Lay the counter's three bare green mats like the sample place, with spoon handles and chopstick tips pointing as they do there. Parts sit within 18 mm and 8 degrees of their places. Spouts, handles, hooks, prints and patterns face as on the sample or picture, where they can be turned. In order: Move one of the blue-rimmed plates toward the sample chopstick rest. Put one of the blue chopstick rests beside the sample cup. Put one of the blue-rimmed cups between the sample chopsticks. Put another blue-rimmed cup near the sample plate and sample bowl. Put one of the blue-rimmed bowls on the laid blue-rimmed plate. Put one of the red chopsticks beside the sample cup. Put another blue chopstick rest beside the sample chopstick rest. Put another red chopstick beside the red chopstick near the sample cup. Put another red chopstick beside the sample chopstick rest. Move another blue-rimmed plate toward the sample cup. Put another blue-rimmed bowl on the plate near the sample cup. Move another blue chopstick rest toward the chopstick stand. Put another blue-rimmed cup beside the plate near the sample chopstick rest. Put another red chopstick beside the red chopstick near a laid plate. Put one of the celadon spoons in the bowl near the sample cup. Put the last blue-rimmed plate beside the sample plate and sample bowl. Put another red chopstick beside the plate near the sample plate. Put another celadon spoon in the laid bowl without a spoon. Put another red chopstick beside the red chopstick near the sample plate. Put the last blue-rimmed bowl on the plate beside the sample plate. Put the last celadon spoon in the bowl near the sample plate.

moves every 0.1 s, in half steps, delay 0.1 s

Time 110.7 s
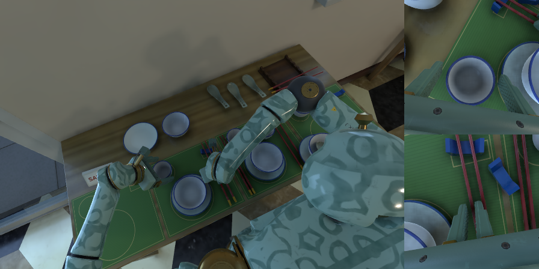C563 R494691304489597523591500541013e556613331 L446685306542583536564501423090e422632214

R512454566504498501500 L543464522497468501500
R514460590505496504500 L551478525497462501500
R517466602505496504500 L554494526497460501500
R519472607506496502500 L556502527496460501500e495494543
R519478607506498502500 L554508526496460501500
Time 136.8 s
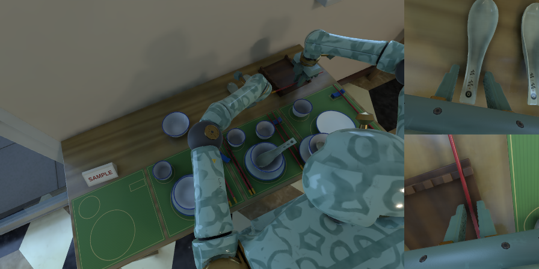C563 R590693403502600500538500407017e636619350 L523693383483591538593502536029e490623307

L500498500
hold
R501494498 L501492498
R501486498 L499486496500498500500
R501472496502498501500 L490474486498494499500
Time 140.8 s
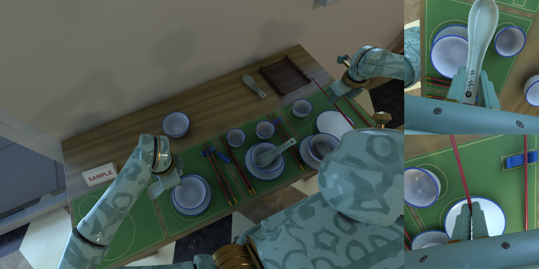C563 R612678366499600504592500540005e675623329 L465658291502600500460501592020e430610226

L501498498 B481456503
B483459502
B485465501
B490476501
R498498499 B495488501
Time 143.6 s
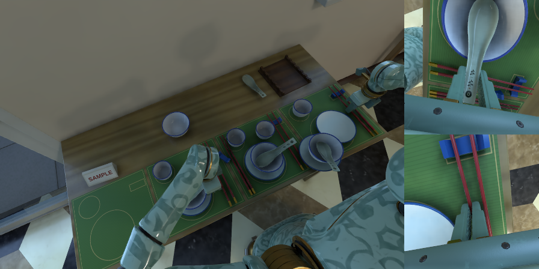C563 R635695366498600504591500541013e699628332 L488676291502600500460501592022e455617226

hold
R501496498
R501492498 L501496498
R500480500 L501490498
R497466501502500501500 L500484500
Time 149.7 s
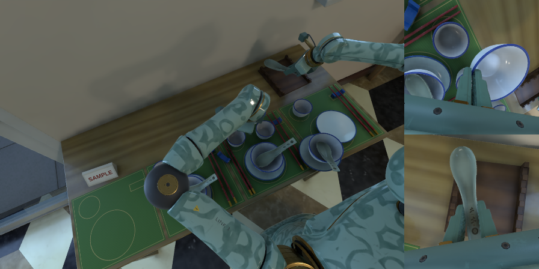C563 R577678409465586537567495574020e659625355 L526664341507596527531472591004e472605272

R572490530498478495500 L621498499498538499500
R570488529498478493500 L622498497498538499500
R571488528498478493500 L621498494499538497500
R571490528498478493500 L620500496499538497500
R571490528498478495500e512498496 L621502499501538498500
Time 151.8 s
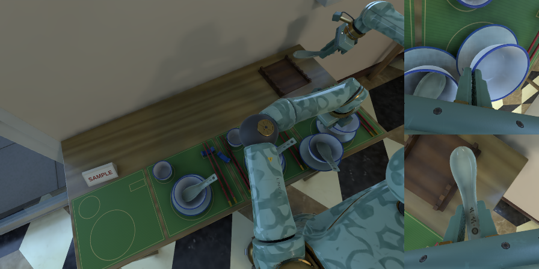C563 R613675425463591519533494594020e669627352 L601678342525596509588474540004e523615305

L500510500
hold
hold
hold
L499498497500500500522
hold
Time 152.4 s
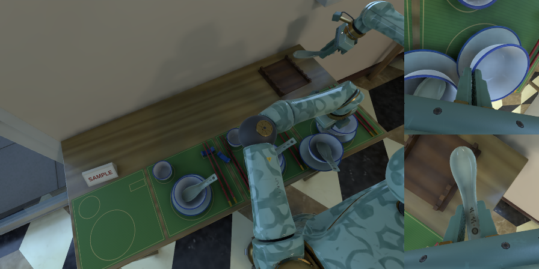C563 R613675425463591519533494594020e669627352 L601681342525596509588474540004e523617306

hold
hold
R501496496 L501496498
R501494490500498500500 L499492497
R506490479498494499500 L493482495
R508486467499490497500 L485470495
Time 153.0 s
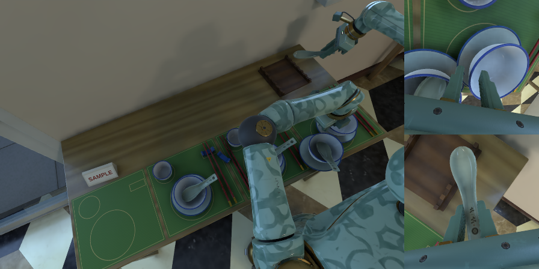C563 R613674424463591518532494594020e670627351 L601680342525596509588474540026e522616306

R509482450497486497500 L470460489501500503500
R512478438497482497500 L447456483
R514474431498478495500 L424454475499500504500
R516474427496478494500 L408456471
R516476427496478494500e539482474 L401460469498500506500
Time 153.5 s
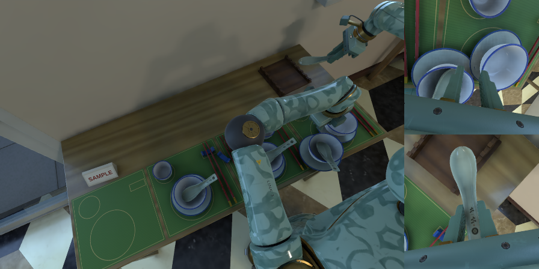C563 R616670412464592512519494598020e679626347 L590670339524597509588475540026e512609302

R516478427496478494500e537484473 L396464469498500506500
R516480425496478494500 L395470467496500505500
R516482425496478494500 L393480466496500505500
R516482425496478494500 L393490468498500506500
R516482425496476494500 L391494467497500508500
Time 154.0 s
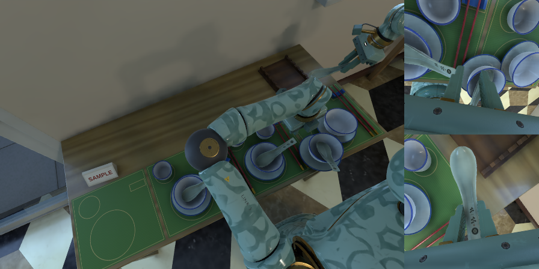C563 R620664393467594503500497600020e689623340 L564662330521598507589478541026e490603289

R517484423496476494500 L391494465
R517486423496478494500 L391494465498500506500
R515488423496478494500 L391494467497500508500
R515488423496476494500 L391494467
R516490425496476494500 L391492467496500505500
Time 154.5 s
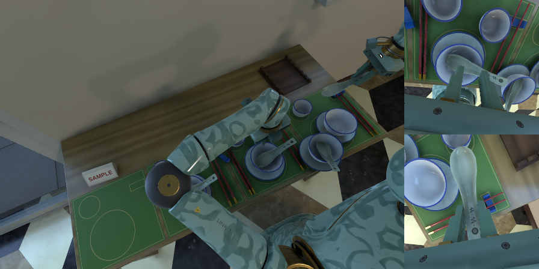C563 R625660374472596495480500598020e697623334 L536660321516598506589483541026e471603271

R516494427496478494500 L389492467497500508500e456498414
R514504433495480496500 L391494467497500508500e465500420
R513516445495484496500 L391496467498500506500e469508421
R510526461497488497500 L391498467498500506500e474512425
R505530474499492497500 L391500467497500508500
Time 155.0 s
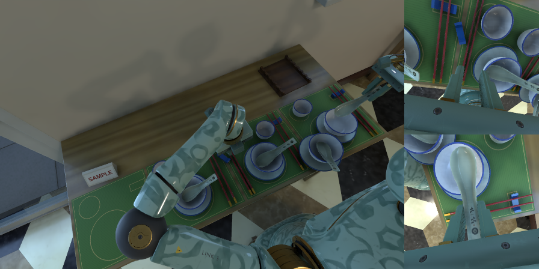C563 R629661357478597488462503593020e702624328 L508658312513599504590487541026e461604249

R503528486 L393502468497500508500
R502522494 L396502469498500506500
R501514498 L413502475498500506500
L438502482
L465502490
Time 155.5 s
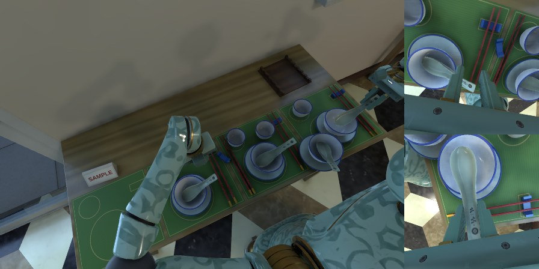C563 R630667353479597486459504591020e704626326 L482659304509600503591491541026e457609232

hold
L496500499
hold
hold
R505514504497502509500 L501498498500500500540
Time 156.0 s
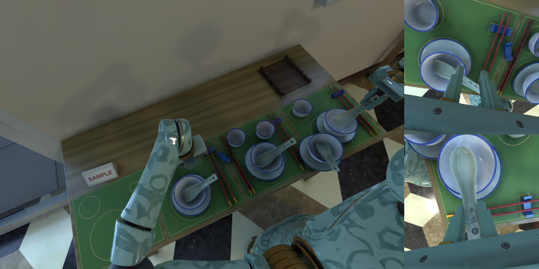C563 R630667353479597486459504591020e704626326 L477659302508600502591492541026e456610230

R509532505496502518500 L501498498500500500540
R509548503496502516500 L501498498500500500540
R504554501499502508500 L501500498500500500540
R500546500 L500500500500500500533
R503530499 L500500500
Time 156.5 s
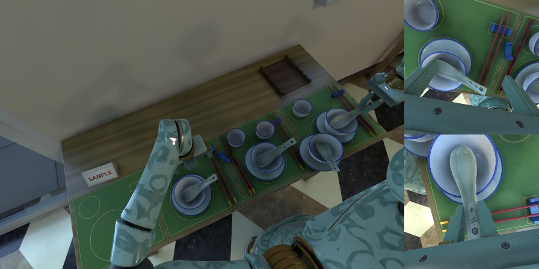C563 R631678354470594484460503592020e707629322 L477659302508600502591492541110e456610230

R503514497
hold
hold
R497510497
R497510497499500496540
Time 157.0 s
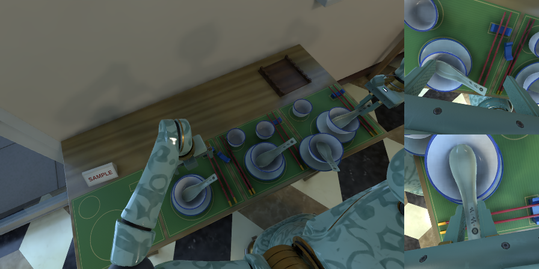C563 R632679355469594484461502592020e708630321 L477659302508600502591492541110e456610231

R499510497499500496540
R498506499501500498540
R501498498500500500540
R501498498500500500540
R500498500501500498512
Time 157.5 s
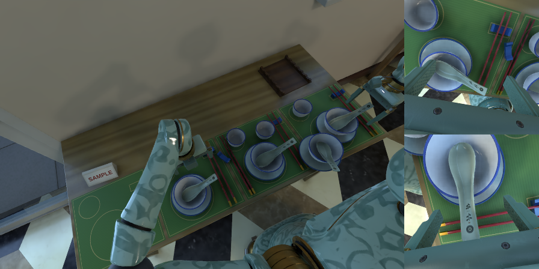C563 R631681354470594484461503592108e708630321 L477659302508600502591492541110e456610230

hold
R501492498
R502486501
R506472508501500498500
R512458521502500494500
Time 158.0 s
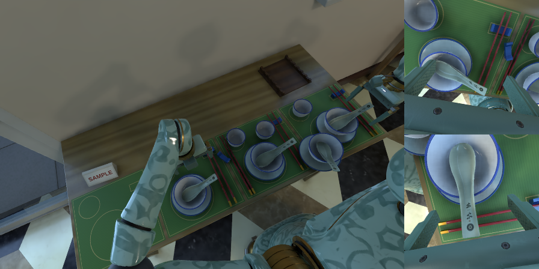C563 R631679355471594484461503592110e707630322 L477659302508600502591492541110e456610230

R523444542504500489500
R535438562509500482500
R543438577510500478500e475474535
R544442578511500476500e470470536
R535456562509498480500
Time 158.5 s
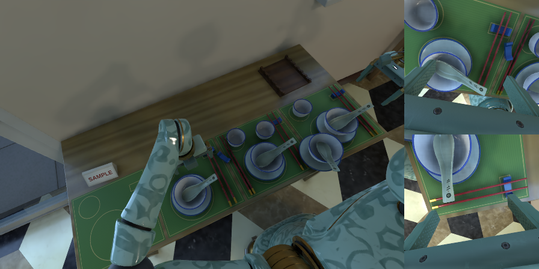C563 R639664369483598490461503592110e703626327 L477659302508600502591492541110e456610230

R524472540507500487500
R512488519
R506496506501500496500
hold
hold
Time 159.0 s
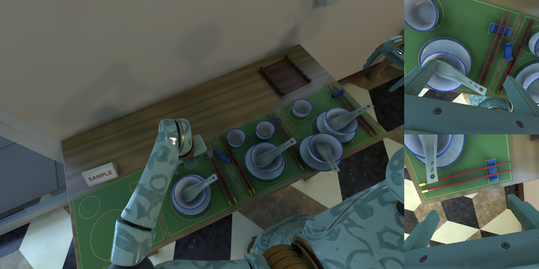C563 R643659377492599493461503592110e699622332 L477659302508600502591492541110e456610230

hold
hold
hold
hold
hold
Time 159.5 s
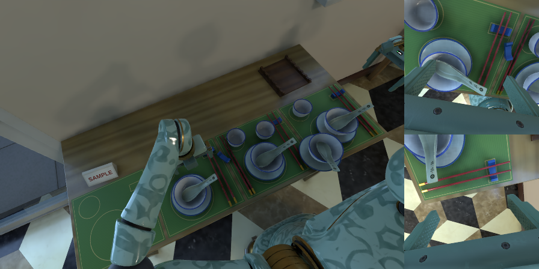C563 R643659377492599493461503592110e699622332 L477659302508600502591492541110e456610230

hold
hold
hold
hold
hold
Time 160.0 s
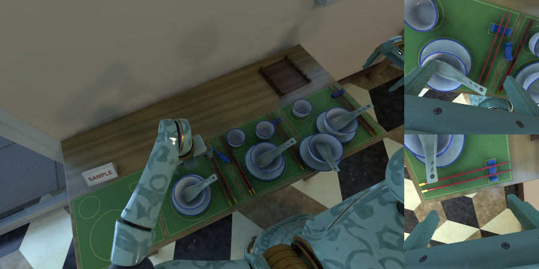C563 R643659377492599493461503592110e699622332 L477659302508600502591492541110e456610230

done
